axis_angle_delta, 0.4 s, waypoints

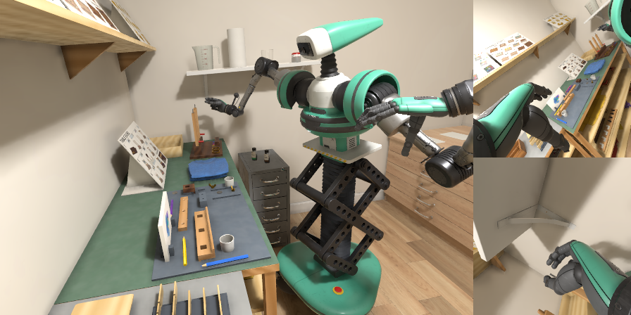R 278 -829 1072, 91 -33 25, -36 -93 9, 21, tips 14 29 124, 23 65 125, 7 65 125, -10 41 66, -21 39 60. L 290 432 1110, 28 -40 -87, -49 72 -49, 96, tips 15 12 123, 21 -106 124, 4 -106 125, -13 -107 122, -28 -104 102. Base. Camera 865 849 1315, -39 -86 -34, -90 44 -8

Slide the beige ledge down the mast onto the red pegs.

right position: 2.3 5.5 7.4; rotation: 0.29 -0.89 0.35 32.9; thumb: 0.0 0.0 0.0; index: 0.0 0.1 0.0; middle: 0.0 0.1 0.0; little: 0.1 -0.1 -0.1
left position: 0.0 0.0 0.0; rotation: 0.32 -0.93 -0.18 0.1
base: 0.0 0.0 0.0
